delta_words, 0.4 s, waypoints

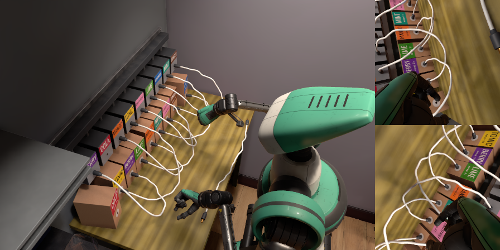R 89 1041 1186, -10 57 81, -79 46 -41, 16, tips 15 25 125, 15 69 126, 6 44 74, -10 40 66, -21 39 59. L -32 1137 733, -68 66 -30, 29 -13 -95, 16, tips 15 -25 125, 15 -68 126, 6 -44 74, -10 -40 66, -21 -39 59. Base. Camera 1264, 0 68 73, 100 0 0

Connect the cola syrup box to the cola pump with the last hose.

R right 101 down 57 away 98 tipnear 4 cw 21 tipleft 10 close 1t501500500i500500500m500500500r500500500l500500500 L right 38 down 31 away 17 tipaway 3 ccw 18 tipleft 1 open 1t500500500i500500500m499500500r500500500l500500500 B500500500
